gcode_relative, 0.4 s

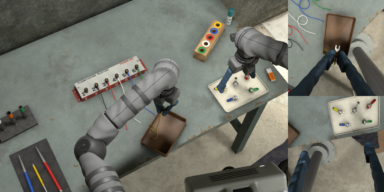R 470 -369 234, 0 0 -100, 0 -100 0, 124. L 498 -77 208, -1 0 -100, -85 -53 1, 5. Camera -113 305 1624, 43 -21 -88, -45 -89 0

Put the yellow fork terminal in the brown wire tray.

T2 G91 G1 X14.0 Y-25.6 Z-81.0 A0.4 B-0.3 C0.5 S0.1
